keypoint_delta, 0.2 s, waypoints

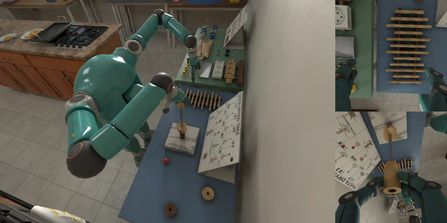R 7 530 499, 25 85 47, -88 0 47, 23, tips 0 -20 145, 12 19 146, -12 20 146. L 131 711 916, 16 99 -5, -32 0 -95, 126, tips 0 75 145, 12 -74 147, -12 -74 147. Base. Camera 902, -8 77 63, 100 10 0

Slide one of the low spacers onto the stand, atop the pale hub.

R500518500487500507513500493t500511496i500493498m500490497
